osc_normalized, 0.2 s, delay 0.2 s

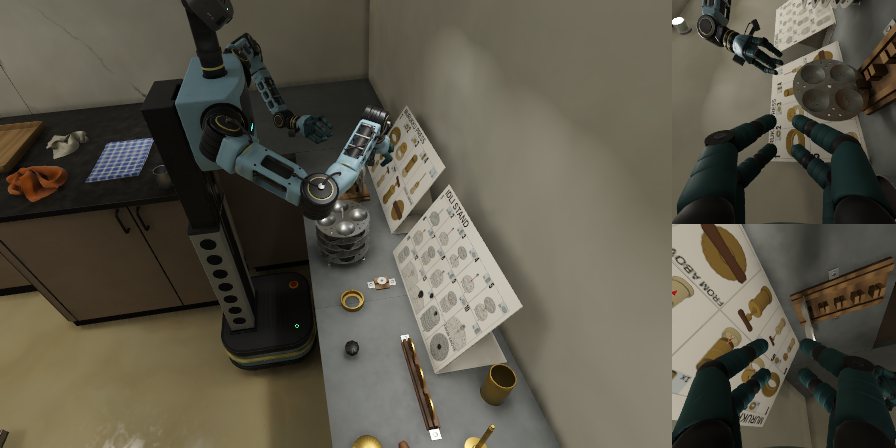R 508 -48 231, 14 44 -88, -93 36 3, 31, tips 19 -24 131, 19 24 131, -19 23 131, -19 -23 131. L 370 203 202, 73 -69 2, 2 0 -100, 15, tips 19 16 131, 19 -15 131, -19 -15 131, -19 15 131. Base. Camera 256 -1080 945, 7 72 -69, 99 -14 -5

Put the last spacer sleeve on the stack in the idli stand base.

[-0.010, -0.046, -0.008, 0.001, 0.068, -0.187, 0.44, 0.000, 0.000, 0.000, 0.000, 0.000, 0.000, 0.000, 0.000, 0.000, 0.000, 0.000, 0.000, 0.073, -0.074, 0.030, 0.002, 0.197, -0.031, 0.73, 0.000, 0.000, 0.000, 0.000, 0.000, 0.000, 0.000, 0.000, 0.000, 0.000, 0.000, 0.000, 0.000, 0.000, 0.000]
